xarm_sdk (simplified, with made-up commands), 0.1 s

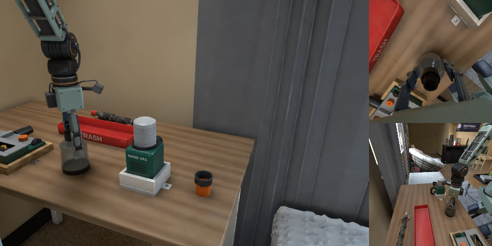R 365 146 77, 0 0 -100, -28 -96 0, 73. Base. Camera 31 -532 448, 72 58 -39, 64 -77 3
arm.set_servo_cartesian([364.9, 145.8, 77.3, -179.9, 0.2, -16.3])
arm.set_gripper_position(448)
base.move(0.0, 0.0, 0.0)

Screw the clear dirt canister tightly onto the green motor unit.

arm.set_servo_cartesian([366.4, 144.6, 114.4, -179.8, 0.1, -15.5])
arm.set_gripper_position(412)
base.move(-0.2, 0.1, 0.0)
